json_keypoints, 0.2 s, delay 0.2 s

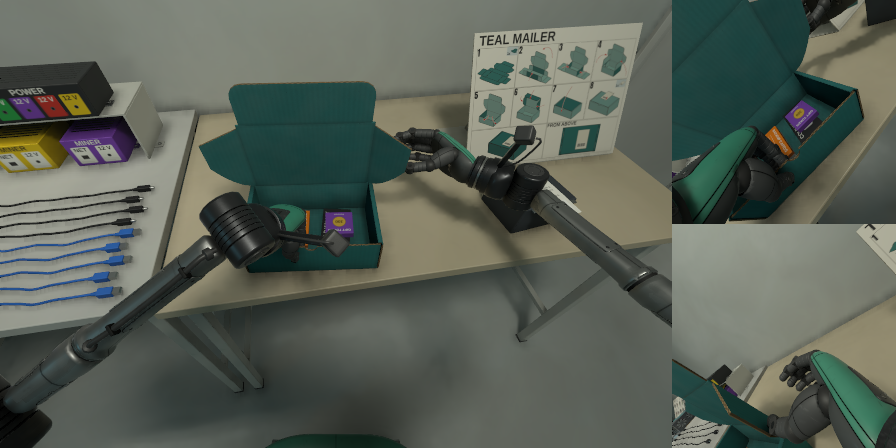R 611 -119 926, -2 99 -16, 99 4 11, 48, tips 15 16 125, 21 79 125, 4 79 125, -13 80 122, -28 82 109. L 442 72 839, 1 0 -100, -99 16 -1, 0, tips 16 -41 124, 20 -53 126, 3 -51 124, -13 -48 121, -28 -49 109. Base. Head 0 42. Camera 142 0 1279, 64 0 -77, 0 -100 0
{"right": {"points": [613.9, -237.8, 945.6, 577.2, -120.9, 922.5, 645.0, -118.1, 929.7], "thumb": [14.6, 16.2, 124.5], "index": [21.2, 79.4, 125.1], "middle": [3.7, 79.4, 125.1], "ring": [-12.7, 79.8, 121.7], "little": [-27.9, 82.0, 109.5]}, "left": {"points": [441.1, 71.6, 959.4, 432.5, 73.7, 839.3, 452.3, 70.4, 839.5], "thumb": [15.6, -40.8, 123.8], "index": [20.3, -53.3, 126.1], "middle": [3.5, -50.5, 123.9], "ring": [-12.7, -47.6, 121.3], "little": [-27.9, -49.0, 109.3]}, "base": [0.0, 0.0, 0.000], "head": [0.000, 0.734]}

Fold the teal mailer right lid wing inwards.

{"right": {"points": [572.2, -214.5, 942.9, 538.0, -97.3, 913.7, 609.1, -94.8, 934.8], "thumb": [15.5, 10.2, 124.7], "index": [21.2, 79.5, 125.1], "middle": [3.7, 78.8, 125.3], "ring": [-12.7, 79.6, 121.7], "little": [-28.0, 82.0, 109.5]}, "left": {"points": [441.7, 71.4, 954.2, 432.3, 73.8, 834.1, 452.1, 70.6, 834.2], "thumb": [19.6, -78.8, 101.8], "index": [18.3, -27.3, 112.1], "middle": [4.6, -41.9, 119.8], "ring": [-11.5, -42.7, 118.7]}, "base": [0.2, 0.0, 0.000], "head": [0.002, 0.734]}
